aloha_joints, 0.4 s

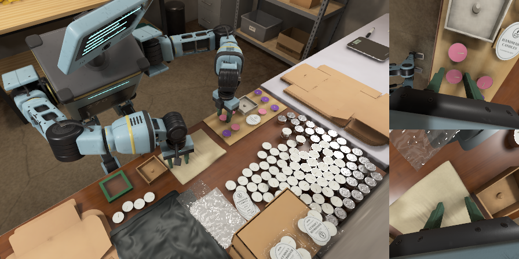R joints 136 -3 -99 71 -79 84 -89, 540 81 15, 0 0 -100, -31 -95 0, 50. L joints 136 72 -95 116 93 -92 136, 467 372 25, -1 0 -100, 100 5 -1, 46. Torso joints 223. Base. Camera 988 -159 789, -53 38 -76, 60 80 -2
[2.374, 1.263, -1.663, 2.022, 1.629, -1.598, 2.377, 0.41, 2.378, -0.061, -1.734, 1.241, -1.377, 1.462, -1.552, 0.45, 0.223, 0.000, 0.000, 0.000]

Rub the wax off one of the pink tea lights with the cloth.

[2.375, 1.264, -1.662, 2.023, 1.629, -1.598, 2.377, 0.37, 2.372, -0.083, -1.737, 1.210, -1.379, 1.464, -1.561, 0.43, 0.223, 0.000, 0.000, 0.000]
